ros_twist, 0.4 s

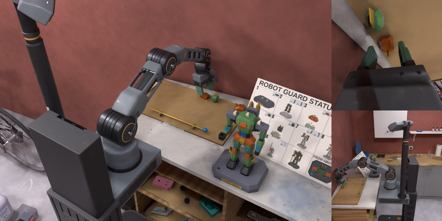R 651 -41 53, -5 -17 -98, -96 26 1, 54. Base. Camera -615 -714 1121, 62 45 -64, 56 -83 -4

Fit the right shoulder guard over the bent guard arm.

twist: {linear: {x: -0.002, y: -0.005, z: -0.057}, angular: {x: -0.01, y: -0.01, z: 0.00}}
gripper: {position: 0.054}
cmd_vel: {linear: {x: 0.000, y: 0.000}, angular: {z: 0.000}}
